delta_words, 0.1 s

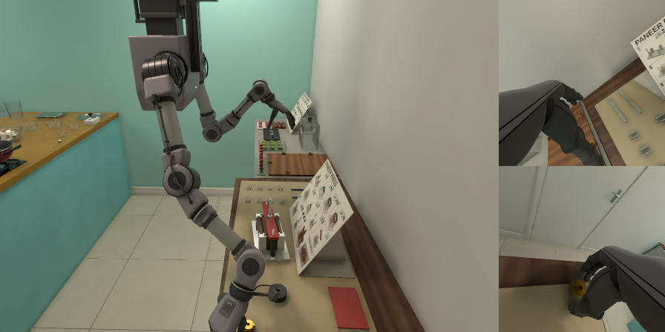R -45 761 527, 1 100 0, -62 0 -78, 46, tips 15 17 125, 23 77 125, 5 77 126, -11 40 66, -27 38 59. L 157 452 1470, 0 100 0, -100 0 4, 96, tips 15 12 123, 26 -105 124, 5 -106 125, -16 -106 122, -40 -102 103. Base. Camera 788, 0 41 91, 100 0 0

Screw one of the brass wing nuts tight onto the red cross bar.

R right 0 close 15t500509500i499492501m500491500r500500500l500500500 L right 0t500500500 B500500500
